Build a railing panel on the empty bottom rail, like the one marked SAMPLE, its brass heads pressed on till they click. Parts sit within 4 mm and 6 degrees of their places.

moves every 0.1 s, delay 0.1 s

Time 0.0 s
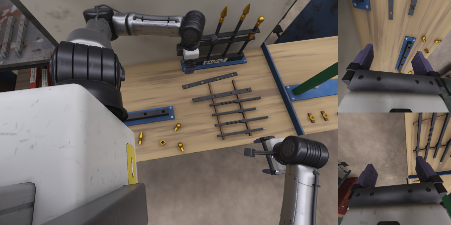C572 R588652259500600500486500599094e562611182 L520646357500600500514500401094e440610371 E582572

hold
B500500502
B500500506
B500499512
B500499519
B500499525
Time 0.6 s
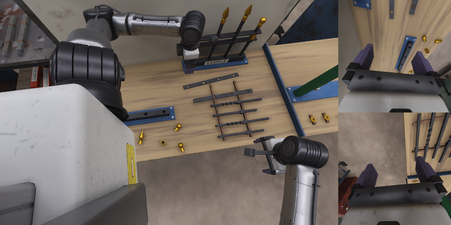C572 R588652259500600500486500599094e562611183 L520646357500600500514500401094e439610371 E582572

B500498531
B500498538
B500497544
B500497549
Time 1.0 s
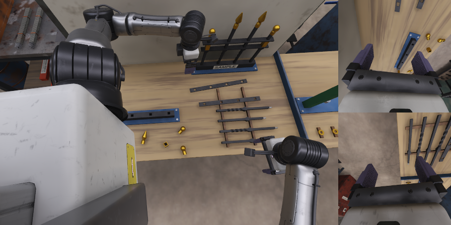C572 R588652259500600500486500599094e562611184 L520646357500600500514500401094e438610370 E582572

B499497553
B499497559
B500496564
B499495568
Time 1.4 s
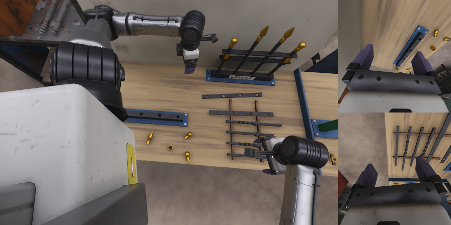C572 R588652259500600500486500599094e563611184 L520646357500600500514500401094e437610370 E582572

B498495572
B498495576
B498495579
B497494581
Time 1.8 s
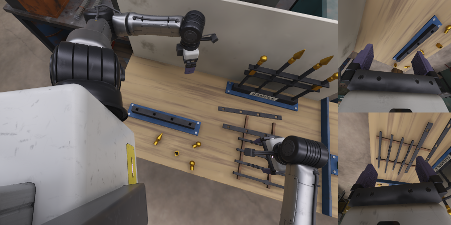C572 R588652259500600500486500599094e563611185 L520646357500600500514500401094e436610370 E582572

B497494583
B496494586
B496495588
B496495589
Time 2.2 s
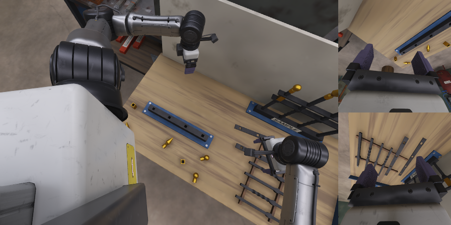C572 R588652259500600500486500599094e563611185 L520646357500600500514500401094e435610370 E582572

B495495589
B495495588
B495495588
B494496588
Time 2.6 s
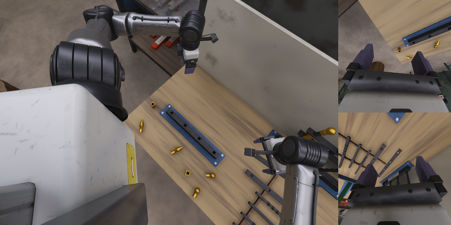C572 R588652259500600500486500599094e563611185 L520646357500600500514500401094e435610370 E582572

B494497587
B494497585
B495497582
B495498579
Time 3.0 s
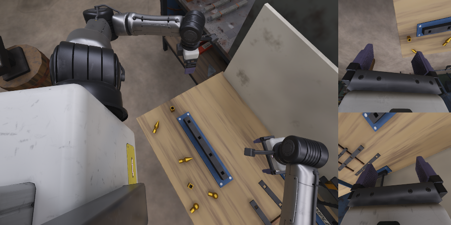C572 R588652259500600500486500599094e563611185 L520646357500600500514500401094e436610370 E582572

B495499576
B495499572
B495499569
B496499565
